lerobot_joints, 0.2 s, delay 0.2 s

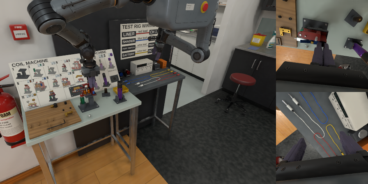R joints -10 5 -11 120 31 -99 95, 390 -218 1098, 19 8 -98, 91 -40 14, 94. L joints 9 74 -48 117 -62 -31 -62, 265 380 1038, 0 0 -100, 1 -100 0, 6. Torso joints 711. Base. Camera -601 650 1523, 70 -50 -51, -56 -83 5
{"right_j1.pos": -10.2, "right_j2.pos": 4.5, "right_j3.pos": -11.0, "right_j4.pos": 120.0, "right_j5.pos": 30.8, "right_j6.pos": -98.9, "right_j7.pos": 95.0, "right_grip.pos": 100, "left_j1.pos": 9.3, "left_j2.pos": 74.4, "left_j3.pos": -47.7, "left_j4.pos": 117.2, "left_j5.pos": -61.6, "left_j6.pos": -30.7, "left_j7.pos": -62.1, "left_grip.pos": 7, "t1.pos": 711.5, "forward.pos": 0.0, "left.pos": 0.0, "turn_left.pos": 0.0}

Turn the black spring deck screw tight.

{"right_j1.pos": -10.2, "right_j2.pos": 4.6, "right_j3.pos": -11.0, "right_j4.pos": 120.0, "right_j5.pos": 30.8, "right_j6.pos": -98.9, "right_j7.pos": 95.1, "right_grip.pos": 100, "left_j1.pos": 10.7, "left_j2.pos": 75.5, "left_j3.pos": -49.8, "left_j4.pos": 116.6, "left_j5.pos": -59.9, "left_j6.pos": -29.4, "left_j7.pos": -95.5, "left_grip.pos": 23, "t1.pos": 711.3, "forward.pos": 0.0, "left.pos": 0.0, "turn_left.pos": 0.0}
